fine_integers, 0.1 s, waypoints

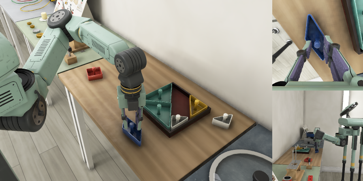R 487 -191 55, 0 0 -100, 76 -65 0, 29. Base. Camera 79 -567 635, 59 52 -62, 65 -76 -1
48696,-19144,5519,-28534,-13120,39,2917,0,0,0

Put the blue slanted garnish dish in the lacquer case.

48733,-19141,4929,-28617,-13004,13,67,18,3,1
